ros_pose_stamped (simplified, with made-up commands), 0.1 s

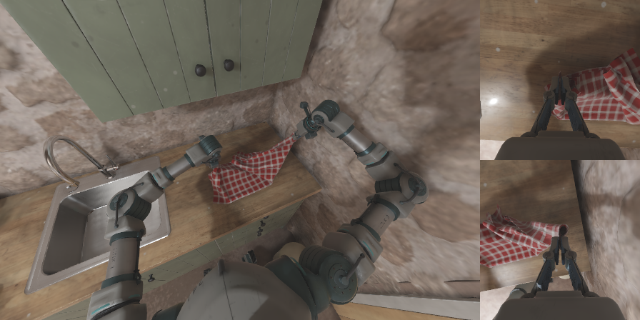R 500 -466 1163, 44 -5 -90, -11 -99 0, 2. L 564 -61 1049, 35 3 -94, 12 -99 1, 2. Base. Head -20 52. Camera 75 -32 1684, 58 -21 -79, -34 -94 0
right_pose: {position: {x: 0.4998, y: -0.4661, z: 1.1627}, orientation: {x: 0.972, y: -0.056, z: 0.226, w: 0.013}}
right_gripper: {position: 0.0024}
left_pose: {position: {x: 0.5644, y: -0.0609, z: 1.0487}, orientation: {x: -0.982, y: -0.062, z: -0.178, w: 0.005}}
left_gripper: {position: 0.0023}
base: {forward: 0.0000, left: 0.0000, turn_left: 0.000}
head: {pan: -0.350, tilt: 0.899}

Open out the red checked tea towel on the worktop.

right_pose: {position: {x: 0.4948, y: -0.4580, z: 1.1703}, orientation: {x: 0.970, y: -0.066, z: 0.235, w: 0.018}}
right_gripper: {position: 0.0004}
left_pose: {position: {x: 0.5393, y: -0.0373, z: 1.0832}, orientation: {x: -0.977, y: -0.078, z: -0.200, w: 0.012}}
left_gripper: {position: 0.0000}
base: {forward: 0.0001, left: -0.0001, turn_left: 0.000}
